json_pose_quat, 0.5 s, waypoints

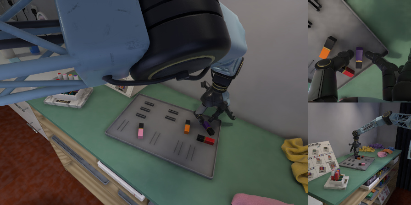R 825 -437 46, 0 -1 -100, 70 -71 1, 27, tips 0 -27 176, 30 124 157, 0 24 178, -30 122 160. Camera 224 -422 581, 70 30 -65, 45 -89 8
{"arm": {"position": [0.825, -0.437, 0.046], "rotation": [0.007, 0.925, 0.381, 0.000], "gripper": 0.027, "thumb": [0.000, -0.027, 0.176], "index": [0.030, 0.124, 0.157], "middle": [0.000, 0.024, 0.178], "ring": [-0.030, 0.122, 0.160]}}

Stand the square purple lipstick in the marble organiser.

{"arm": {"position": [0.825, -0.438, 0.026], "rotation": [0.008, 0.924, 0.381, 0.000], "gripper": 0.028, "thumb": [0.000, -0.027, 0.175], "index": [0.030, 0.124, 0.158], "middle": [0.000, 0.025, 0.178], "ring": [-0.030, 0.125, 0.156]}}
